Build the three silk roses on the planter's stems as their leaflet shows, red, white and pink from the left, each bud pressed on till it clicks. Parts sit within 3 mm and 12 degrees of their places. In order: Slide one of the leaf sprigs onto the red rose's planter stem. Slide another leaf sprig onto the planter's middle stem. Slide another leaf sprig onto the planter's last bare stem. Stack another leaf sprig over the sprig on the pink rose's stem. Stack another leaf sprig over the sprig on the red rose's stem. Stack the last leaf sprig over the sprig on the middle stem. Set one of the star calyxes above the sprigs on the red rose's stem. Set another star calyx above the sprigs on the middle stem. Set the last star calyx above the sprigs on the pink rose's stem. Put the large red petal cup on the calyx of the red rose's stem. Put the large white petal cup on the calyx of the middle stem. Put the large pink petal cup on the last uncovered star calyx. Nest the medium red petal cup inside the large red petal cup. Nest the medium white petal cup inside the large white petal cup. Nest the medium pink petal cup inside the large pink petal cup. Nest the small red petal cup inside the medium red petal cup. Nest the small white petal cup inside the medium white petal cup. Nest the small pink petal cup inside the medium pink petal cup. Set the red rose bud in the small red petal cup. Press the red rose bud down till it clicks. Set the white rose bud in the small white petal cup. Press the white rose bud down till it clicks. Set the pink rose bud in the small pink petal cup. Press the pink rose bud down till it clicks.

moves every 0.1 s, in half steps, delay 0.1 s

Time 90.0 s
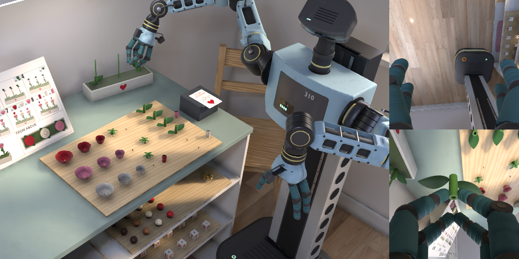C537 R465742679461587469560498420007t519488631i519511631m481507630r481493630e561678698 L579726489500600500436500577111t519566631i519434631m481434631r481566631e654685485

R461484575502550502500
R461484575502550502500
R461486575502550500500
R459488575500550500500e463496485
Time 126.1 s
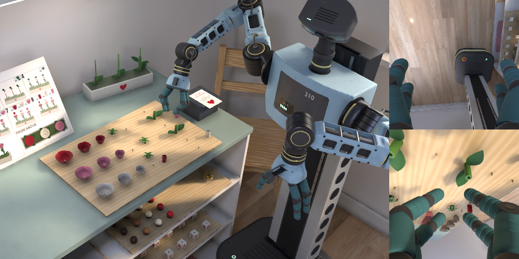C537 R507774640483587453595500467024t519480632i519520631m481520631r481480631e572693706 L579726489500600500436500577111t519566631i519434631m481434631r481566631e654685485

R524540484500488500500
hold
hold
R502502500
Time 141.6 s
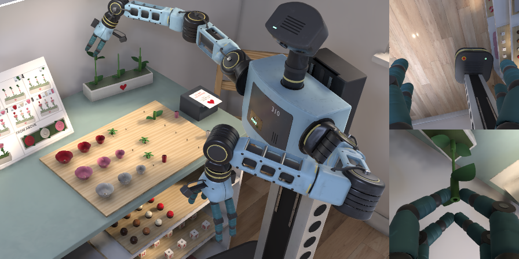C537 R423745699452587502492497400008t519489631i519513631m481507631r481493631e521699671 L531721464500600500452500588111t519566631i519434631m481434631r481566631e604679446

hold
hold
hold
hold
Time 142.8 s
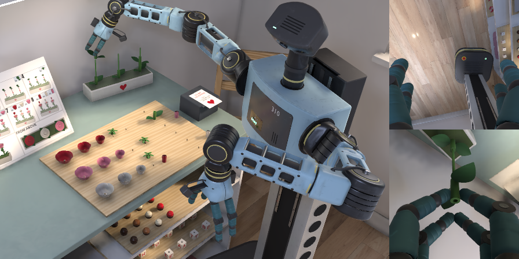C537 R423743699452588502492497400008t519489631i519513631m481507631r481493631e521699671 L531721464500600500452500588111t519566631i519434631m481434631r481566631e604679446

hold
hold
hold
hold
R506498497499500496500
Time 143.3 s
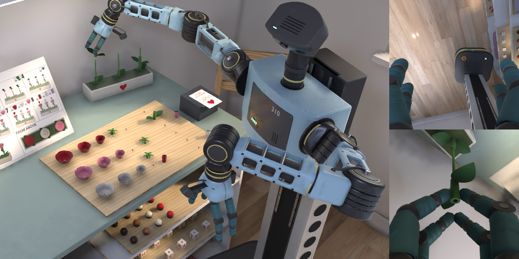C537 R423742699452588502492498400008t519489631i519513631m481507631r481493631e521699671 L531721464500600500452500588111t519566631i519434631m481434631r481566631e604679446

R508500497499500492500
R508502497500502490500
R508504499500502488500
hold
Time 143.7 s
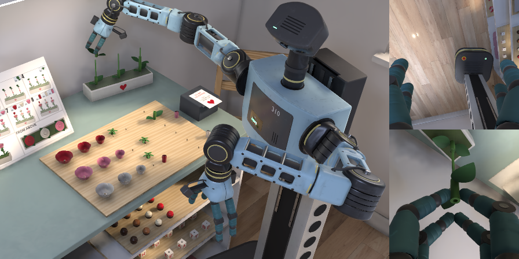C537 R423742698456590502491498400008t519489631i519513631m481507631r481493631e518701669 L531721464500600500452500588111t519566631i519434631m481434631r481566631e604679446

hold
hold
hold
hold
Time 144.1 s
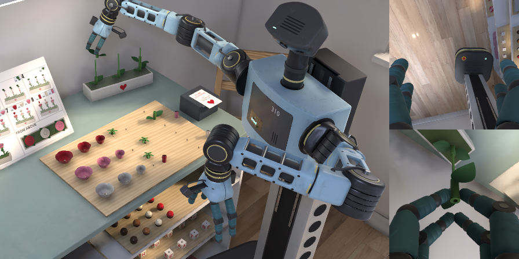C537 R424743698458591502491498400008t519489631i519513631m481507631r481493631e517702668 L531721464500600500452500588111t519566631i519434631m481434631r481566631e604679446

R502498500
R500500498
R498498498500500498500
R496498499
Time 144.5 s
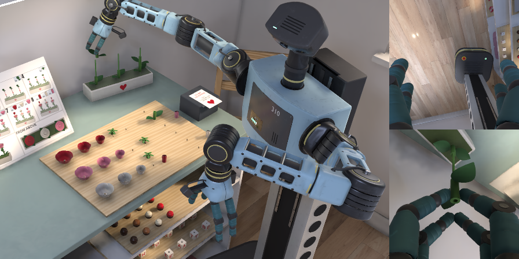C537 R423743699458591502491498400008t519489631i519513631m481507631r481493631e517703668 L531721464500600500452500588111t519566631i519434631m481434631r481566631e604679446

hold
hold
hold
hold
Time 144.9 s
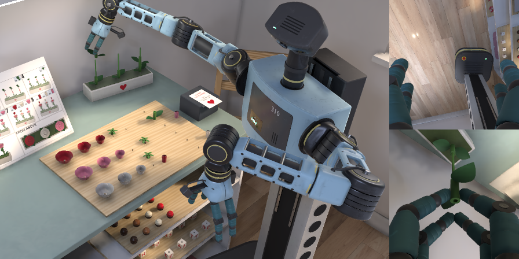C537 R422743699459591502491498400008t519489631i519513631m481507631r481493631e514704666 L531721464500600500452500588111t519566631i519434631m481434631r481566631e604679446

R504500499
R504504499
R502510500
R502514500
R504516499
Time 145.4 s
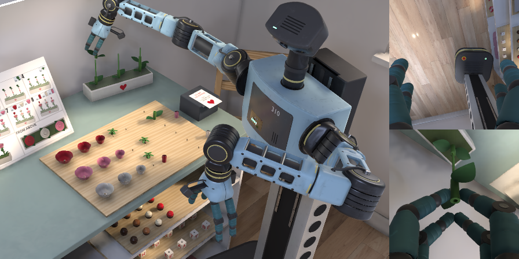C537 R422744699459591502491498400008t519489631i519513631m481507631r481493631e514705666 L531721464500600500452500588111t519566631i519434631m481434631r481566631e604679446

R504514499
R504510499
hold
hold
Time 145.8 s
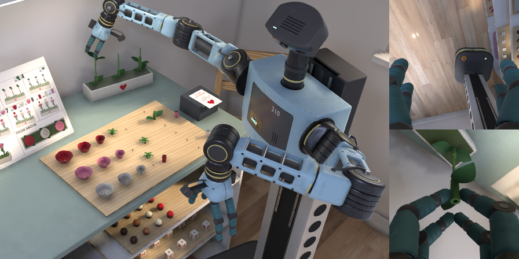C537 R422746699459591502491498400008t519489631i519513631m481507631r481493631e514705666 L531721464500600500452500588111t519566631i519434631m481434631r481566631e604679446

hold
R502502500
hold
hold
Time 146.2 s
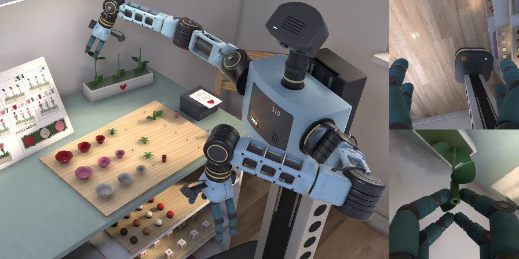C537 R422747699459591502491498400008t519489631i519513631m481507631r481493631e514705666 L531721464500600500452500588111t519566631i519434631m481434631r481566631e604678446

hold
R502496498
R502492498
R502484500
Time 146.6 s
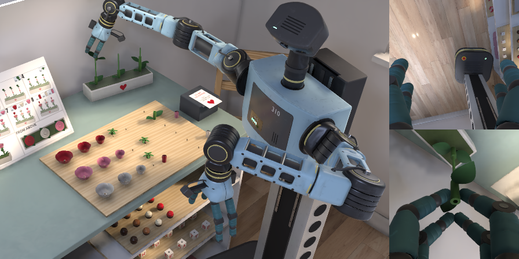C537 R422746699459591502491498400008t519489631i519513631m481507631r481493631e514705666 L531721464500600500452500588111t519566631i519434631m481434631r481566631e604679446

R504476499
R504476499
R504480497
R504488499
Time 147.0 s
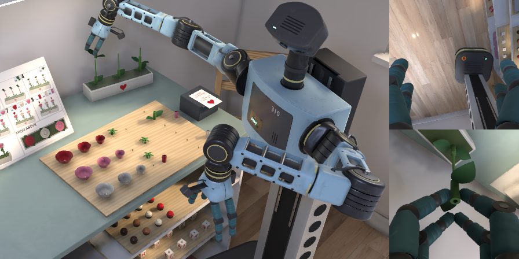C537 R422743699459591502491498400008t519489631i519513631m481507631r481493631e514704666 L531721464500600500452500588111t519566631i519434631m481434631r481566631e604679446

hold
hold
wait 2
R502500498502500500500
R500506500501500496500
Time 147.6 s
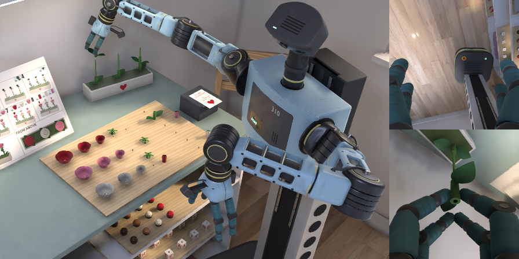C537 R422743699459591502491498400008t519489631i519513631m481507631r481493631e513704666 L531721464500600500452500588111t519566631i519434631m481434631r481566631e604679446

R497514505501502492500
R494518499500502488500
R495520495500500490500
R499516490
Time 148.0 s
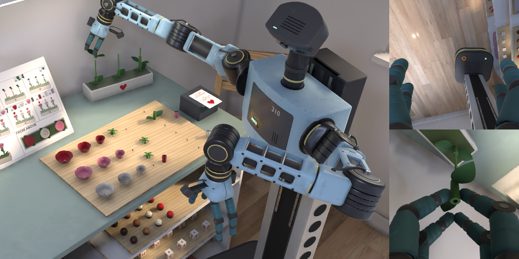C537 R421745700463593502490498401008t519489631i519513631m481507631r481493631e506704659 L531721464500600500452500588111t519566631i519434631m481434631r481566631e604679446

R501512496
R504506499
hold
hold
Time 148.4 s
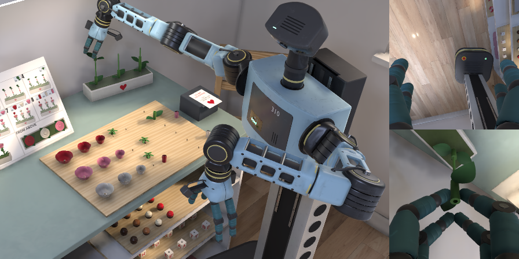C537 R421747699465594502490499400008t519489631i519513631m481507631r481493631e505704657 L531721464500600500452500588111t519566631i519434631m481434631r481566631e604679445

R504500497
hold
hold
hold
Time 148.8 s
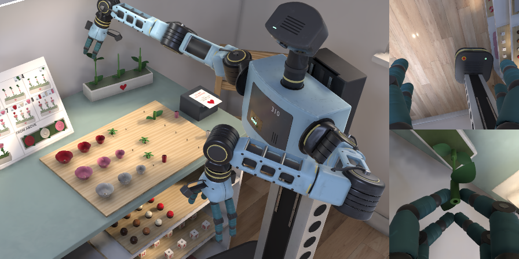C537 R421748699465594502490499400008t519489631i519513631m481507631r481493631e505705658 L531721464500600500452500588111t519566631i519434631m481434631r481566631e604679446

hold
R504502499
R504508499
R504520497
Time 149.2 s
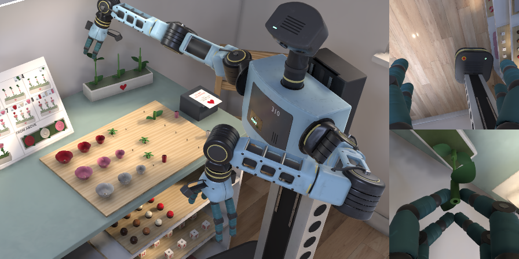C537 R421748699465594502490499400008t519489631i519513631m481507631r481493631e505705658 L531721464500600500452500588111t519566631i519434631m481434631r481566631e604679446

R504530497
R506540499
R506546499
R506548499
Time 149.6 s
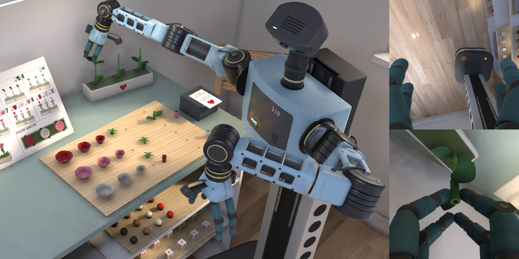C537 R421753699465594502490499400008t519489631i519513631m481507631r481493631e506707659 L531721464500600500452500588111t519566631i519434631m481434631r481566631e604679446

R504548497
R504546497
R506544497
R504532499
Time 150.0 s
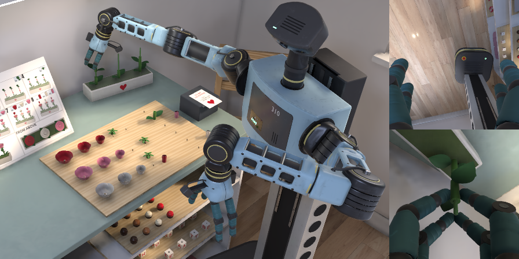C537 R421761699465594502490499400008t519489631i519513631m481507631r481493631e506710659 L531721464500600500452500588111t519566631i519434631m481434631r481566631e604679446

R506522499
hold
R504504497
hold
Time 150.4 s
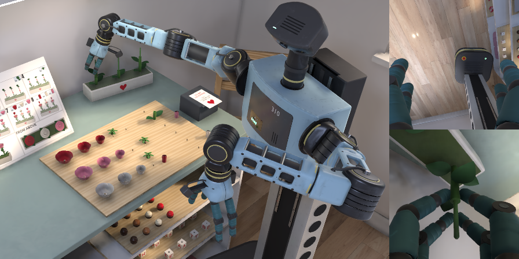C537 R421766699465594502490499400008t519489631i519513631m481507631r481493631e506712658 L531721464500600500452500588111t519566631i519434631m481434631r481566631e604679445

hold
hold
hold
Rt500501500i500498499m500499499r500501499
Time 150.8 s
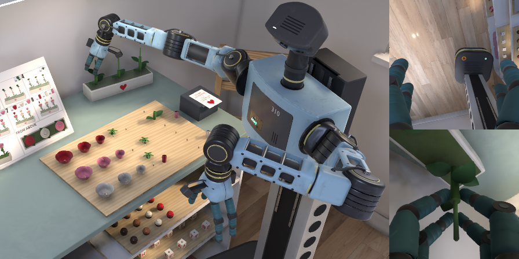C537 R421766699465594502490499400008t519489631i519513631m481507631r481493631e506712658 L531721464500600500452500588111t519566631i519434631m481434631r481566631e604679446

Rt500499500i500499500m500499500r500499500
Rt500498500i500502500m500502500r500498500
Rt500496500i500505500m500504500r500496500
Rt500491500i500510500m500512500r500488500
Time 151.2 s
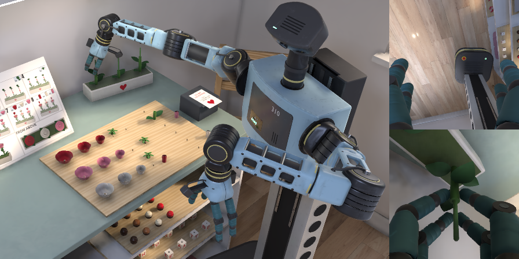C537 R421766699465594502490499400012t519487631i519515631m481508631r481491631e506712658 L531721464500600500452500588111t519566631i519434631m481434631r481566631e604679446

Rt500493500i500506500
Ri500502500m500509500
hold
Rm500502500
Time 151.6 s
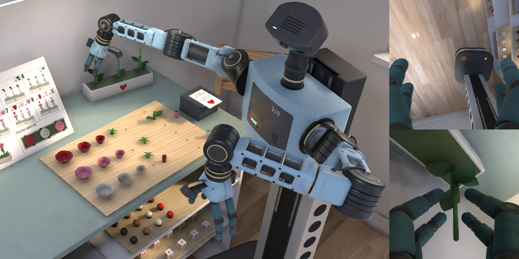C537 R421766699465594502490499400025t519480631i519521631m481519631r481481631e506712658 L531721464500600500452500588111t519566631i519434631m481434631r481566631e604679446

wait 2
R504482499
R504464499
R506432497
R509406495
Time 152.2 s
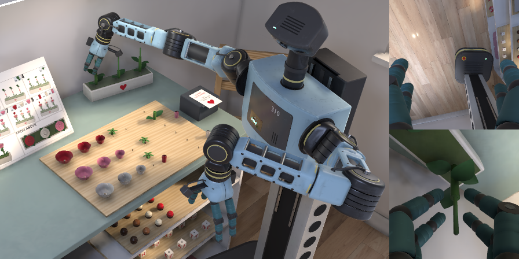C537 R421764699465594502490499400024t519480631i519520631m481520631r481480631e506711658 L531721464500600500452500588111t519566631i519434631m481434631r481566631e604679446

R524396486501500504500
R542400467501498506500
R564424438503494506500e622388583
R583452409501492504500e627366562
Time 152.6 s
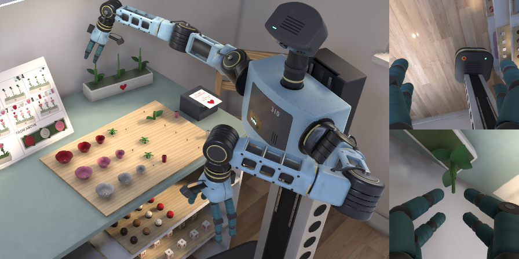C537 R424747697462593504490501401024t519480631i519520631m481520631r481480631e519700670 L531721464500600500452500588111t519566631i519434631m481434631r481566631e604678446

R602486396496492503500e623376538
R610504395492494503500e612402522
R610514399492494503500
R611522403494494503500
